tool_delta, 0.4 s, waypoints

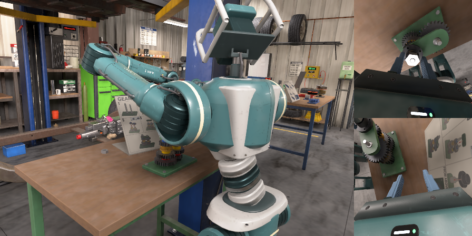R 21 286 1213, -40 82 -41, -72 -1 70, 51. L -29 271 987, 0 100 0, 99 0 14, 42. Base. Camera 1305, 1 22 98, 100 -4 0

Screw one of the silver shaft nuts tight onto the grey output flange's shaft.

R500500500 L500500500500500397500
